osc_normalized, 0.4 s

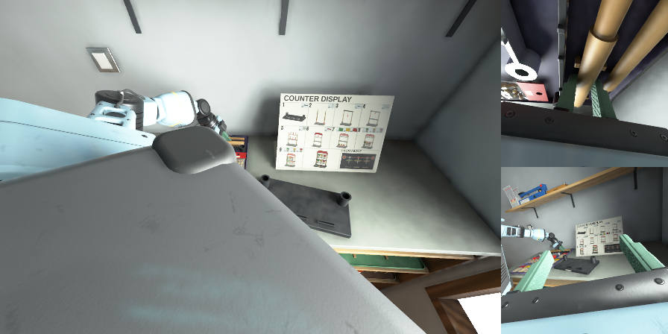R 362 -366 293, 40 90 18, 91 -40 -1, 101. L 433 643 22, 41 -24 -88, 68 72 12, 23. Base. Head 50 47. Camera 86 61 575, 43 52 -74, 77 -64 0

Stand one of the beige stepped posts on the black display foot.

[0.000, 0.000, 0.000, 0.000, 0.000, 0.000, -0.84, 0.004, -0.004, 0.123, 0.000, 0.000, 0.000, 0.99, 0.000, 0.000, 0.000, 0.000, 0.000]
